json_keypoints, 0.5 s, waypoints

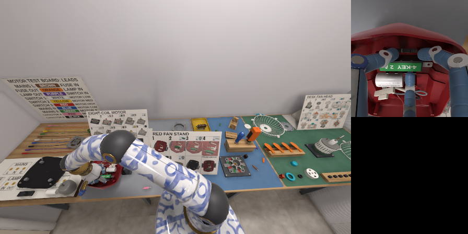R 351 485 882, 6 -3 -100, 67 74 2, 39, tips 0 -27 145, 22 10 144, -26 17 146. Base. Head -15 45. Camera 19 130 1612, 68 -18 -71, -26 -97 0
{"arm": {"points": [344.0, 488.6, 1001.3, 331.2, 463.2, 881.1, 370.7, 506.8, 882.0], "thumb": [0.0, -27.0, 145.3], "index": [21.8, 10.1, 143.7], "middle": [-26.5, 16.6, 146.1]}, "base": [0.0, 0.0, 0.000], "head": [-0.263, 0.787]}

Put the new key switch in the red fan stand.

{"arm": {"points": [344.0, 488.3, 1011.1, 329.4, 460.9, 890.9, 372.5, 508.5, 891.9], "thumb": [0.0, -29.3, 145.9], "index": [26.2, 15.0, 146.5], "middle": [-26.7, 16.7, 146.0]}, "head": [-0.260, 0.786]}
